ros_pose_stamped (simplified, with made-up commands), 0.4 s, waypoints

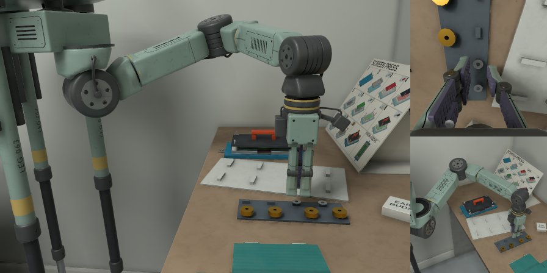R 705 -6 53, 0 0 -100, -21 98 0, 25. Base. Camera 762 -627 339, -36 89 -29, 93 36 -4
pose: {position: {x: 0.7051, y: -0.0060, z: 0.0529}, orientation: {x: 0.106, y: -0.994, z: -0.001, w: 0.002}}
gripper: {position: 0.0248}
base: {forward: 0.0000, left: 0.0000, turn_left: 0.000}

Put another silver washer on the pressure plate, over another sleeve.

pose: {position: {x: 0.7050, y: -0.0058, z: 0.0271}, orientation: {x: 0.106, y: -0.994, z: -0.001, w: 0.002}}
